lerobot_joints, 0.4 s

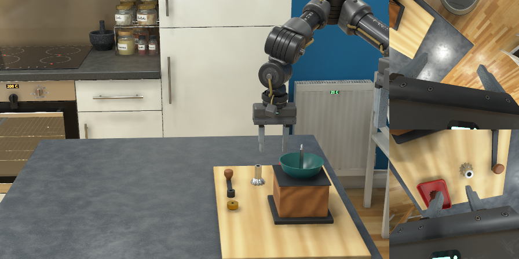R joints -15 118 3 119 -65 16 -117, 364 -532 1016, 0 -1 -100, 90 -43 0, 50. L joints 159 -5 -138 94 -26 65 -162, 457 26 1259, 0 0 -100, 0 100 0, 110. Torso joints 736. Camera 1205 770 1623, -40 -85 -34, -90 43 -2
{"right_j1.pos": -15.4, "right_j2.pos": 117.9, "right_j3.pos": 3.2, "right_j4.pos": 119.0, "right_j5.pos": -64.9, "right_j6.pos": 16.5, "right_j7.pos": -117.4, "right_grip.pos": 45, "left_j1.pos": 158.6, "left_j2.pos": -5.1, "left_j3.pos": -137.7, "left_j4.pos": 93.8, "left_j5.pos": -25.6, "left_j6.pos": 64.5, "left_j7.pos": -161.9, "left_grip.pos": 100, "t1.pos": 736.3}

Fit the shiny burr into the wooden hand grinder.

{"right_j1.pos": -27.1, "right_j2.pos": 121.9, "right_j3.pos": 9.6, "right_j4.pos": 112.0, "right_j5.pos": -59.6, "right_j6.pos": 17.9, "right_j7.pos": -117.3, "right_grip.pos": 45, "left_j1.pos": 158.6, "left_j2.pos": -5.1, "left_j3.pos": -137.7, "left_j4.pos": 93.8, "left_j5.pos": -25.6, "left_j6.pos": 64.6, "left_j7.pos": -161.9, "left_grip.pos": 100, "t1.pos": 736.3}
